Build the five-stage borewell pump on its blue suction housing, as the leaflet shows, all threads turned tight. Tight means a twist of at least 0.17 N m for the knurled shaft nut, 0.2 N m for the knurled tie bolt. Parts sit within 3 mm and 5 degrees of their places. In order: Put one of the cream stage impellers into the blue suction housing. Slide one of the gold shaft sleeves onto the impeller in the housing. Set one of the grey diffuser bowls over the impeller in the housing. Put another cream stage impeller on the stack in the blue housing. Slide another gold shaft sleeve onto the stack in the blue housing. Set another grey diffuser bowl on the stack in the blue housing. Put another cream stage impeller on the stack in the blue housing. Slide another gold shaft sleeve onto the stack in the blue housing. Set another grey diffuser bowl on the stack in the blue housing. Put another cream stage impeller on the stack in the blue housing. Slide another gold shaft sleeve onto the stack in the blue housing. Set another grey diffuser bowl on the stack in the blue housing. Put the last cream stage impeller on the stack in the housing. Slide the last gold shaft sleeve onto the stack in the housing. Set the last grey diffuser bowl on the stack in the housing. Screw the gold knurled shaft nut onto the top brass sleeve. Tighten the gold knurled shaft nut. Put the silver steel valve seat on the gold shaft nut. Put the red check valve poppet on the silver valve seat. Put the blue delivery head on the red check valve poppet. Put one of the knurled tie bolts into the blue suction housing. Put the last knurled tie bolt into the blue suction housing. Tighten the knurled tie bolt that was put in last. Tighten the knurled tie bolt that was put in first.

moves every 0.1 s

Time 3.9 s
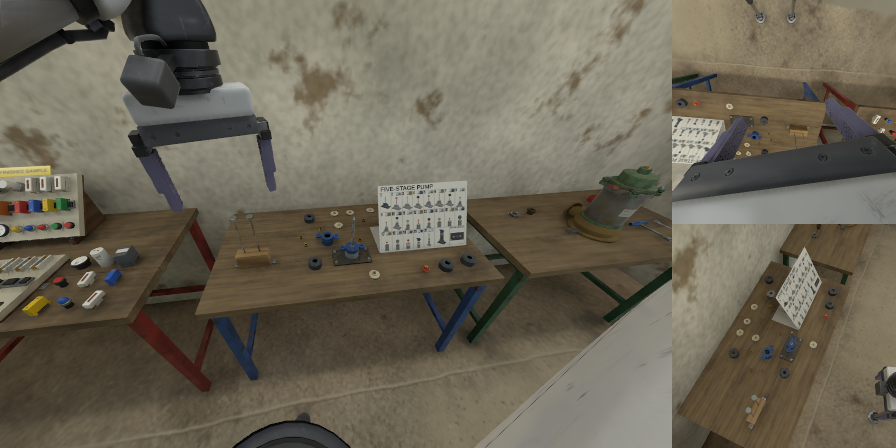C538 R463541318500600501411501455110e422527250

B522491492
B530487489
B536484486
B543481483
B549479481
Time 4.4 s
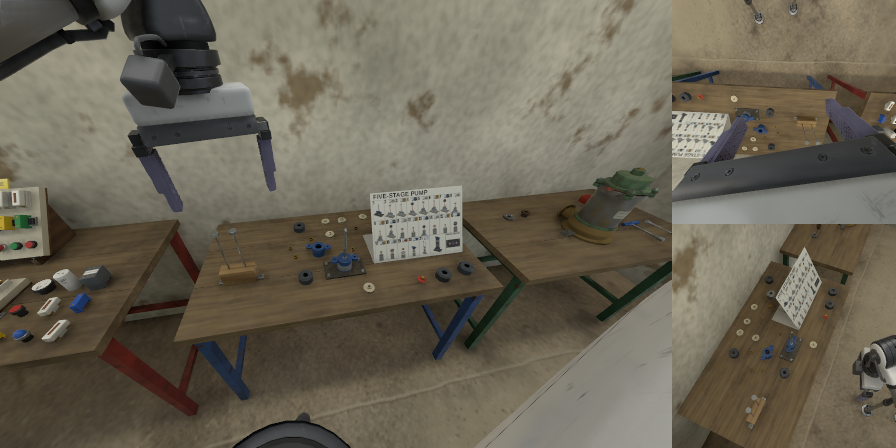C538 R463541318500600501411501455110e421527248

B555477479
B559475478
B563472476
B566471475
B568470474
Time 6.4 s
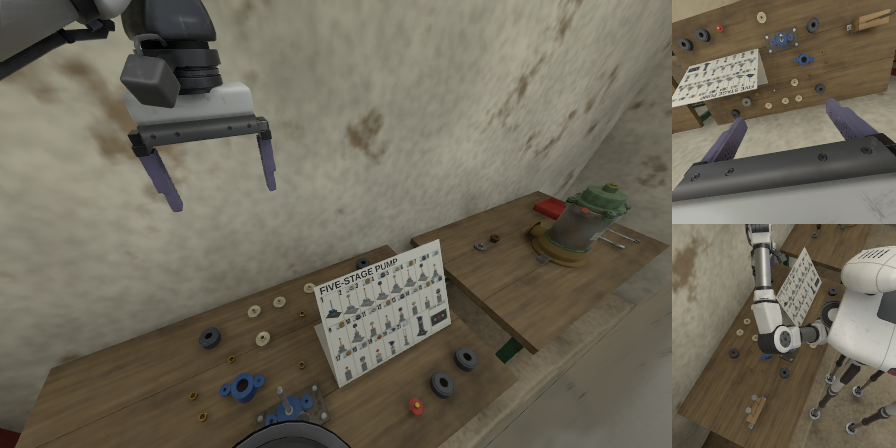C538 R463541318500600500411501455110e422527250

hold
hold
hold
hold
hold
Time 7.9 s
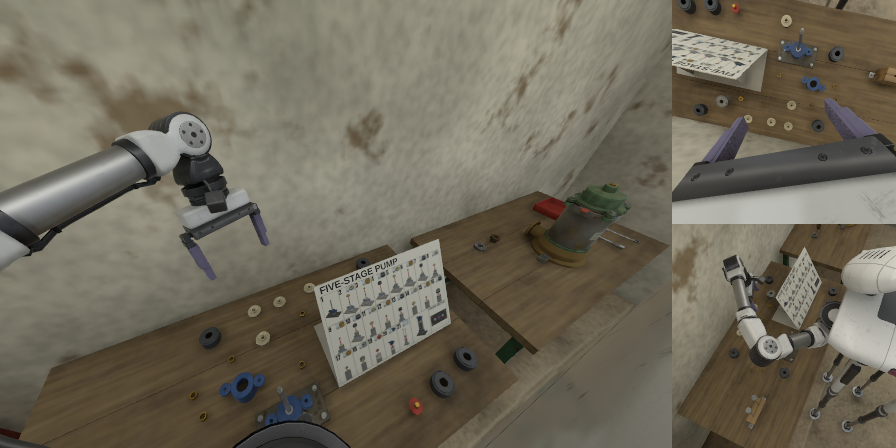C538 R452586329523596482439500421100e412542254

R487553514495483492460e488529505
R487554514496483493460e488532504
R488554515496483492460e489533504
R488553516496483492470e490534503
R488553516497483492500e492534503
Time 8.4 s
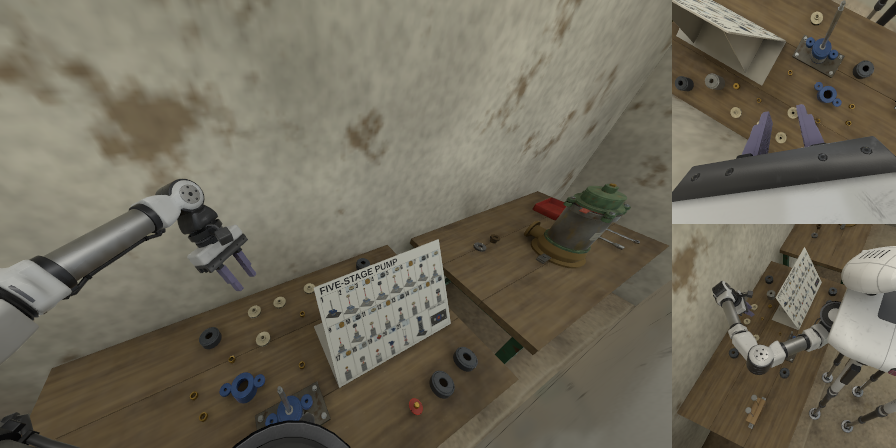C538 R446614337542589484466499406034e406559257

R487553516498483491500e493535502
R487553516499484491500e494536501
R487553516499484491500e495540500
R488553517499484492500e497541501
R487553518499484492500
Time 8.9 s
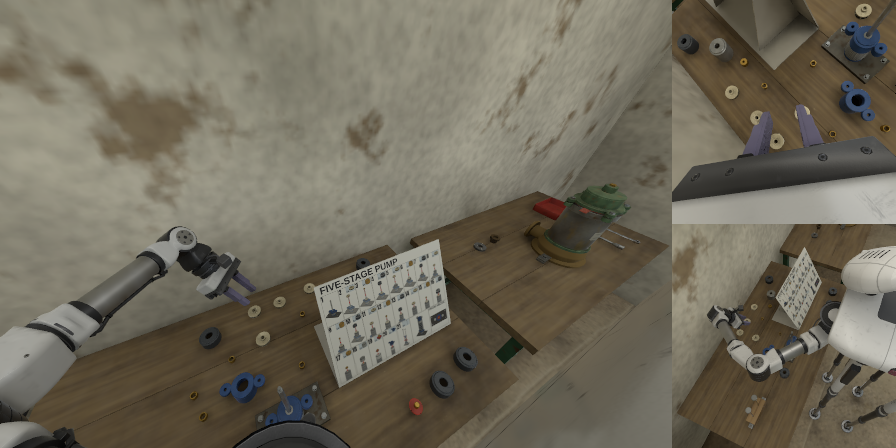C538 R439641346559581496494500400034e404579258

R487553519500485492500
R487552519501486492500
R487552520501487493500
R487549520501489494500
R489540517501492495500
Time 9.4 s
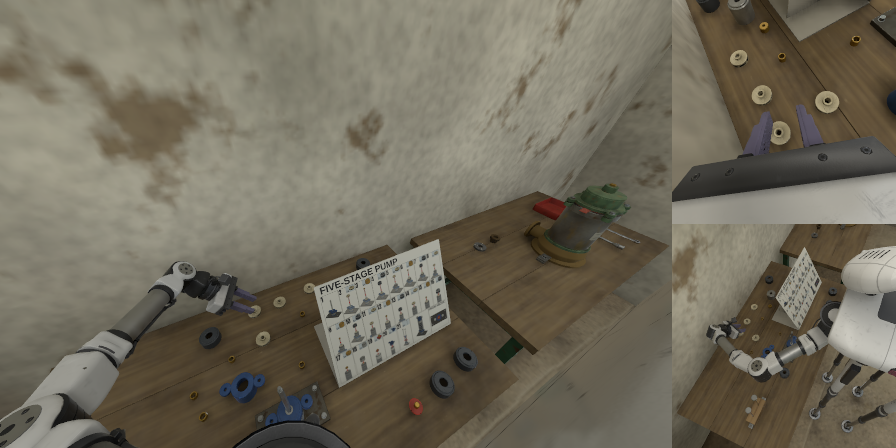C538 R432667356568572511516500401034e406600262

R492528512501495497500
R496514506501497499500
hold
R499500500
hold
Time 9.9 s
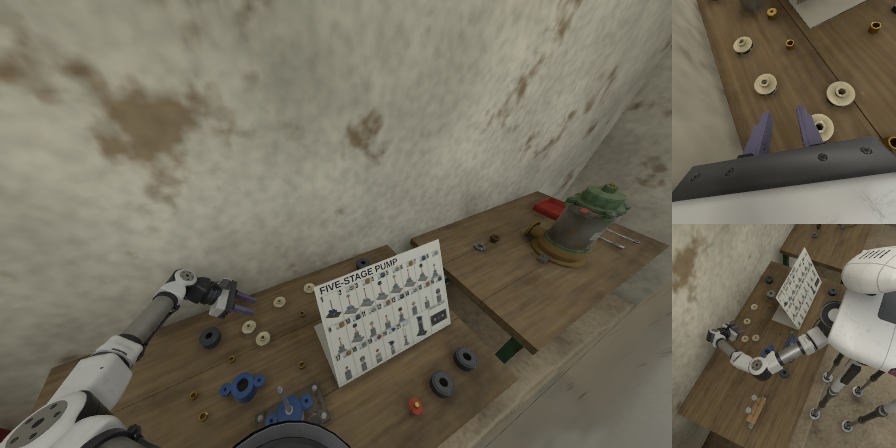C538 R431673358569571514520500402034e408605265

hold
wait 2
R501499492500504500500
R502499483500508500500
R502498474500512500500e496492494
R501498471499515500500e497492495
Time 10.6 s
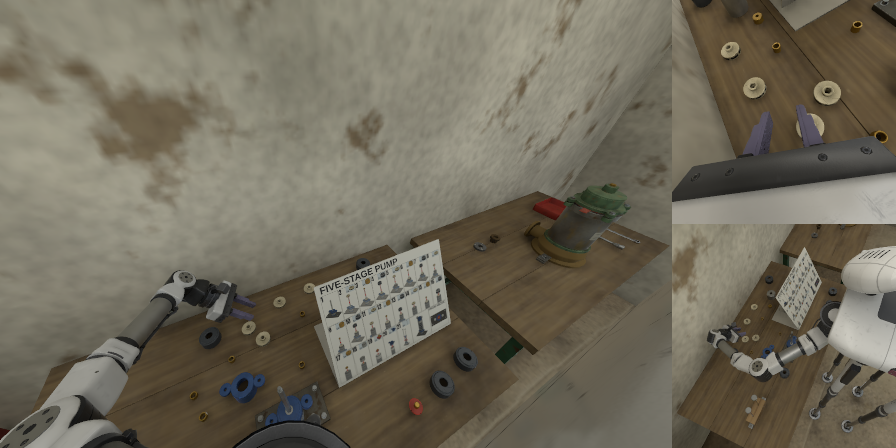C538 R432672352570571507510500401034e407604263

R499498474499516500500
R498500479500516499500
R497501486500513499500
R497502492500509500500
hold
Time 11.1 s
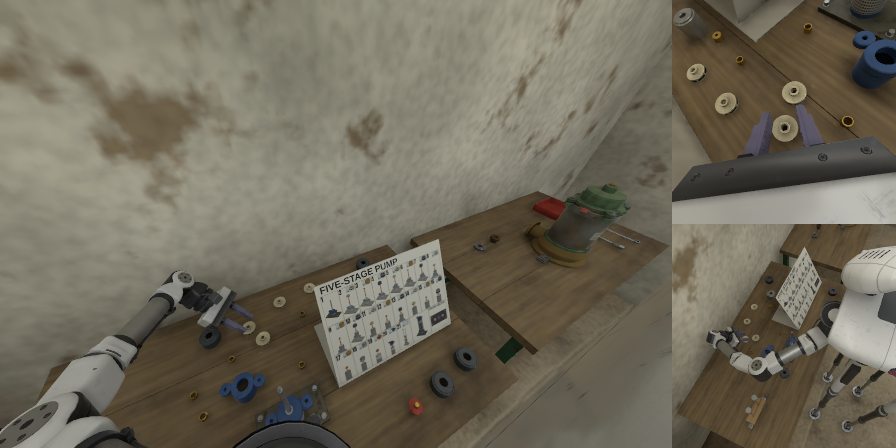C538 R431672342570571491486500401034e407603264

hold
hold
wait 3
R500500500500501500500
hold
hold
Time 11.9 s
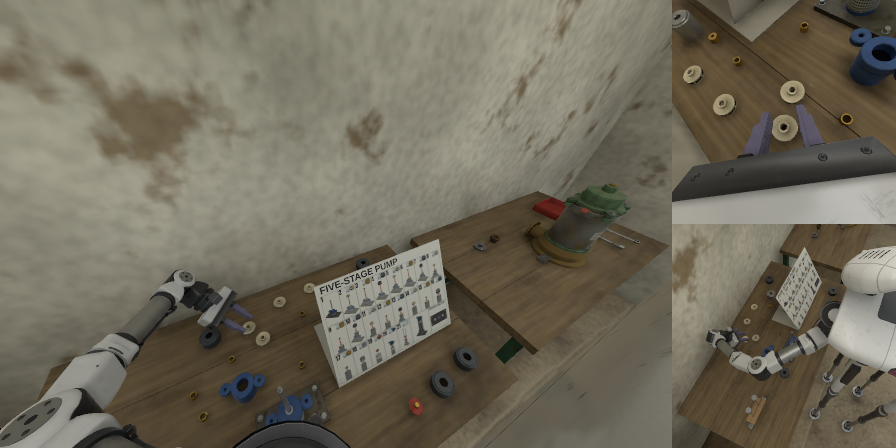C538 R430672342570571489485500401034e407603265

hold
R498506504500497500500
R497513508500494500500
R498517507
R500517503
R500511500
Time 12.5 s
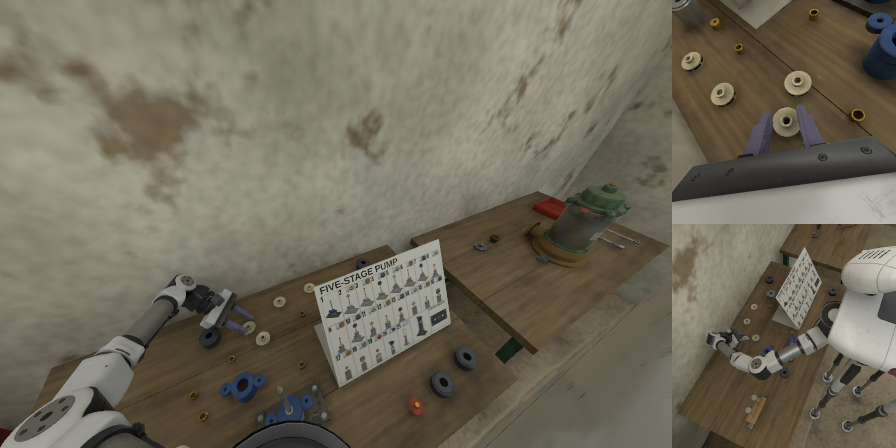C538 R430678345570571493490500401034e409606266

hold
R500500500
R500500500500500500466
hold
hold
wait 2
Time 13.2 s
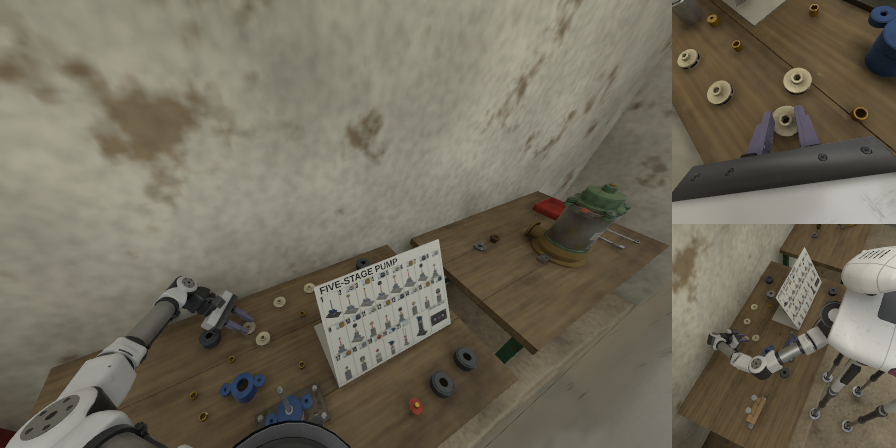C538 R430679345570571493490500401029e409607266

hold
hold
hold
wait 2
R502488497
R505476492
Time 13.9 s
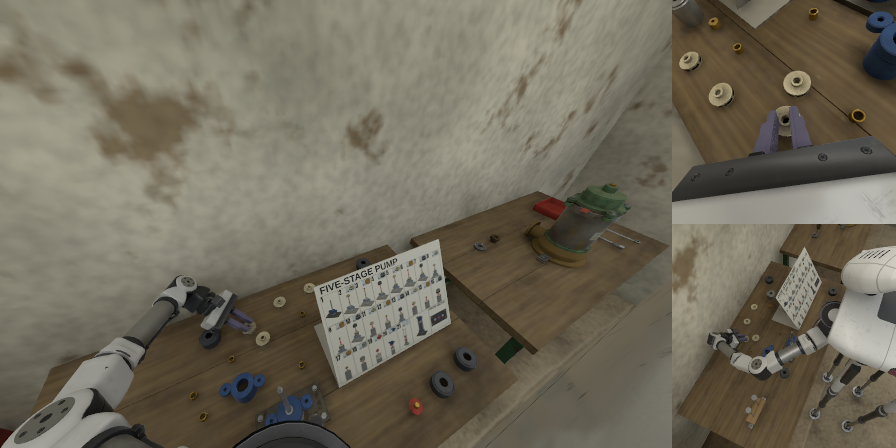C538 R430676344570571493490500401017e409606265

R511467481500501500500
R518465471
R522464465500502499500
R523463464500502499500e493477460
R523463464499502499500e495475463
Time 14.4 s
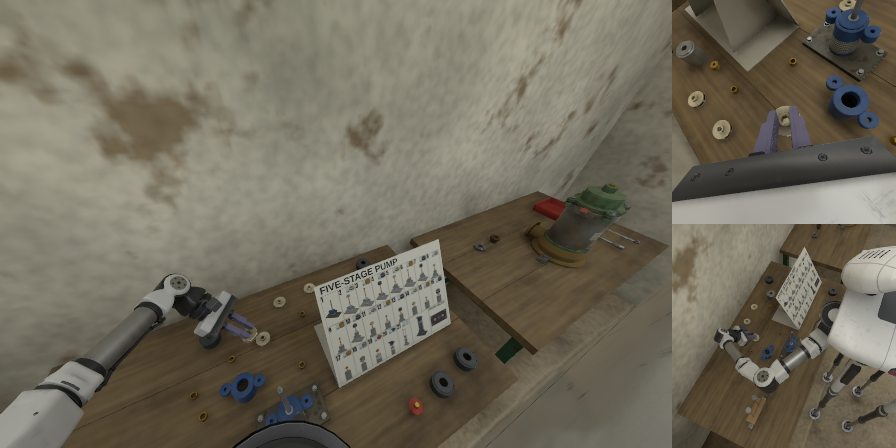C538 R440659329570571491487500401017e404596248

R523463464499502500500
R523463464
R522462464500502499500
R522462463500502499500
R522463464500502499500
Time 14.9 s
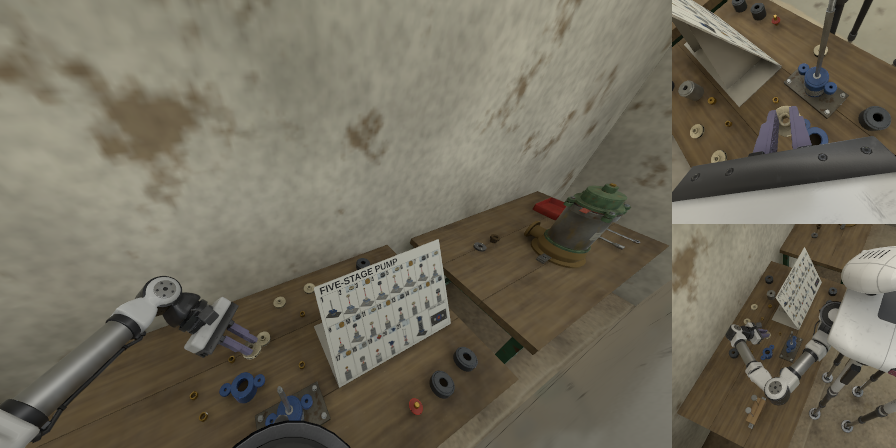C538 R452640310569571489485500401017e404585229

R522463463499502499500
R522464463499503499500e509477469
R522465463500503499500
R522468465500503499500
R519475471500503499500
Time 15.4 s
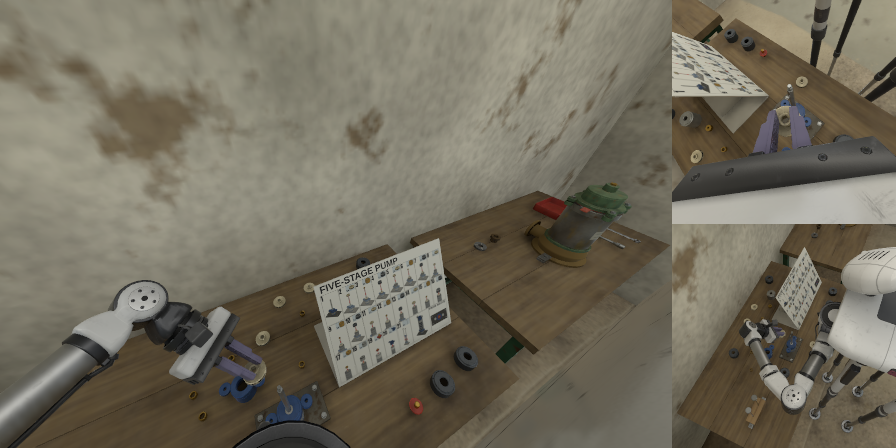C538 R463622292569571486480500402017e409573212

R514484479
R508492490
R503497496499501500500
R500500500
hold
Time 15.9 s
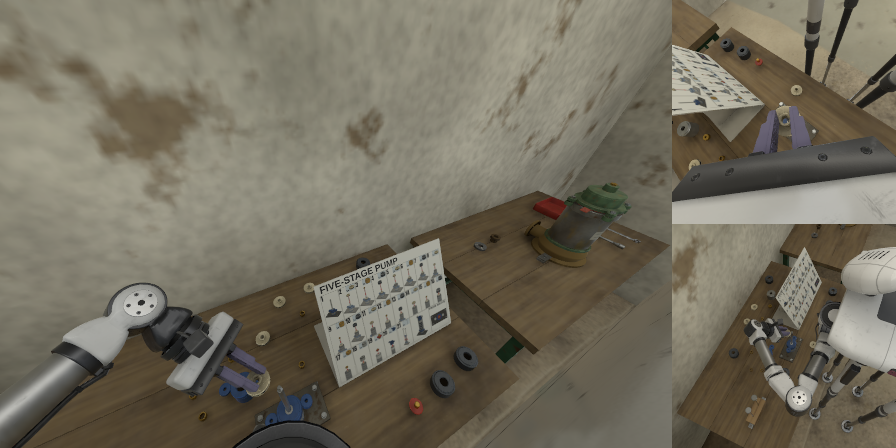C538 R466619288569571484478499402017e411571208

hold
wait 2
R512500499501499500500
R522501498501498500500
R524504498500497500500e500499499
R517508499e499500500
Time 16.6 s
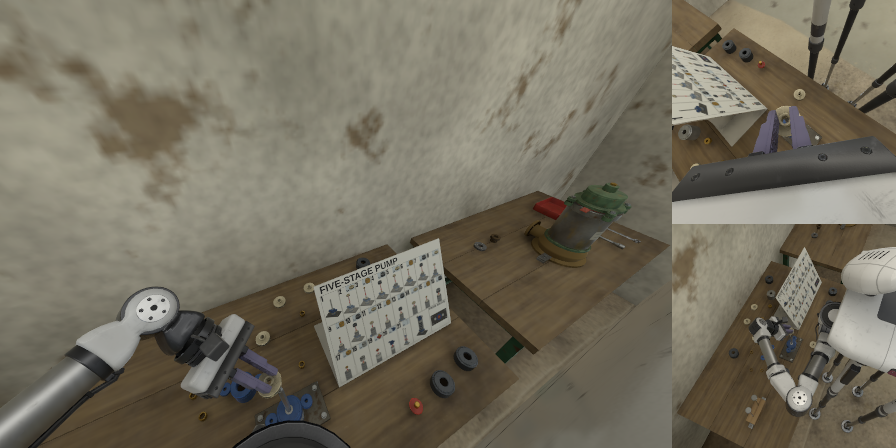C538 R472620287569571486481500402017e411572208

R509512499e499502502
R503514499
R501514500
R500516500
R500521500
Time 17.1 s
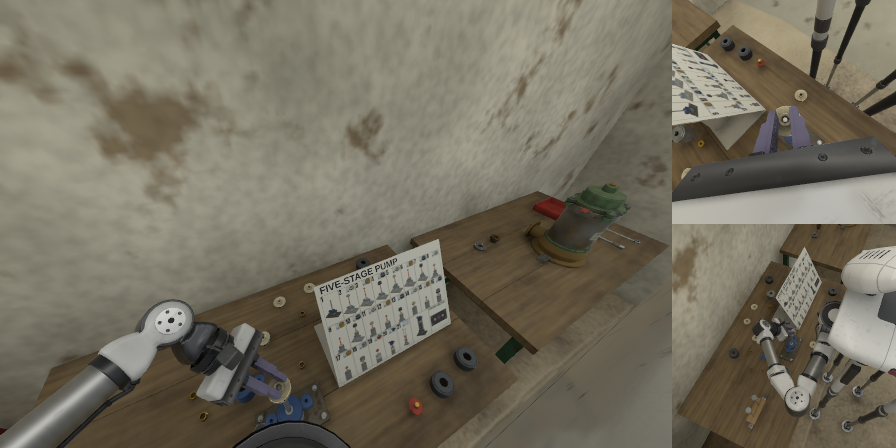C538 R475627287569571486481500402017e411575208

R500527500
R500534500
R499541500
R499543500
R500543500
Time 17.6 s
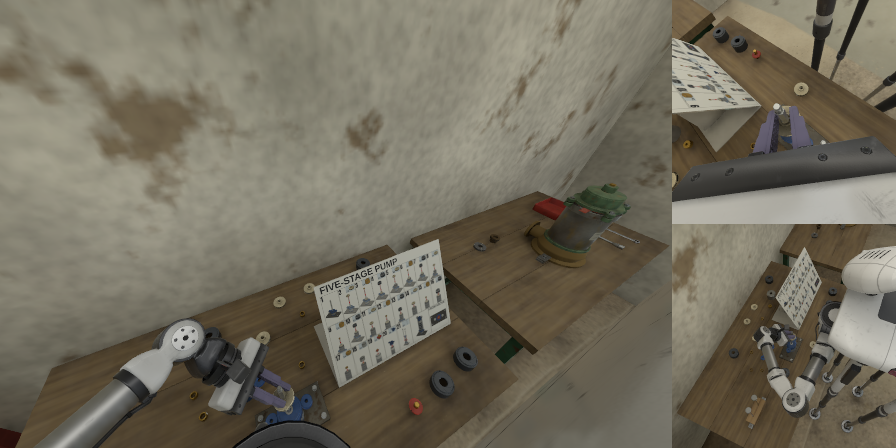C538 R475642288571569487481500402017e410583210

R500542500
R500541500
R499534500
R499527499
R499521499
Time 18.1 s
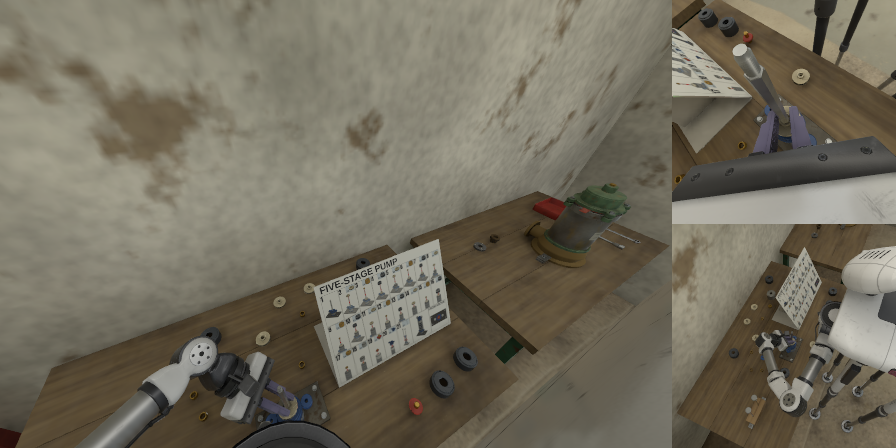C538 R475657288570570487481500402017e409591212

R500517500
hold
hold
hold
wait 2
R499509499
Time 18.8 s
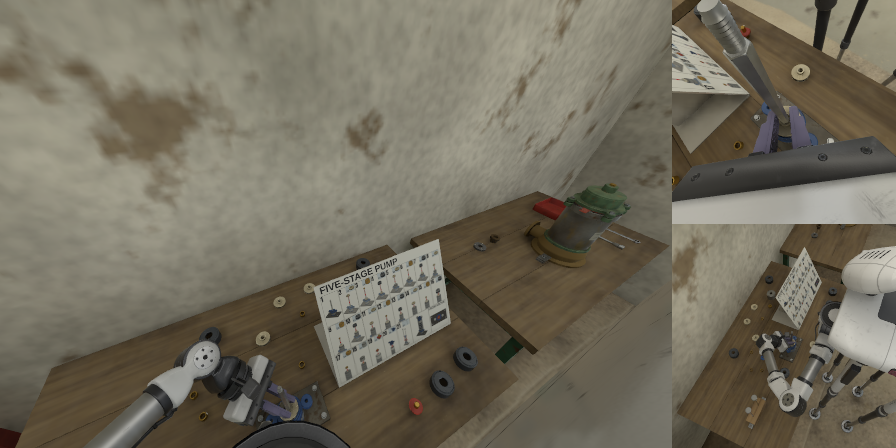C538 R475660288570570487481500402017e409592213

R499511499
R499510499
hold
R500508500
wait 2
R500504500
R500501499500500502515
